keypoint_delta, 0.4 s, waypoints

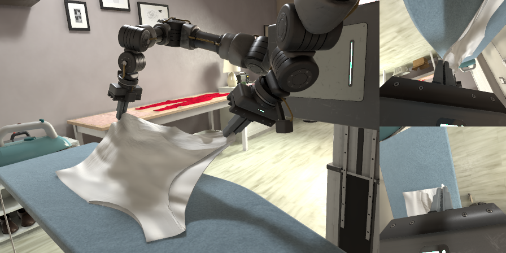R -272 160 995, -38 90 21, 69 13 71, 3. L 81 161 621, -54 68 50, -84 -43 -31, 2. Camera 1275, -2 22 98, 100 8 0

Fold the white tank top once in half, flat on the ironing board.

R513458495498498497491499490 L512463496509510497501500500
